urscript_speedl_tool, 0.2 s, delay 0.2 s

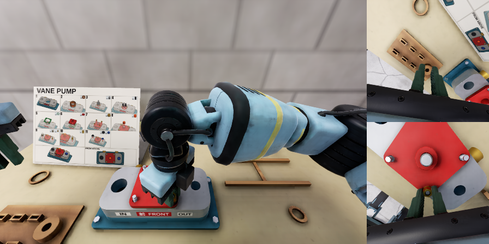R -25 305 175, 0 100 0, 55 0 84, 17. L -386 221 205, 0 100 1, 87 0 50, 14. Base. Camera 407, 0 51 86, 100 0 0

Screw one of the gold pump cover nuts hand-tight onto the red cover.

speedl(in_tool([0.000, -0.002, -0.001, -0.01, 0.01, 0.49]), a=5) # right
rq_move(255) # right
speedl(in_tool([0.000, 0.000, 0.000, 0.00, 0.00, 0.00]), a=5) # left
rq_move(223) # left
set_base([0.000, 0.000, 0.00])
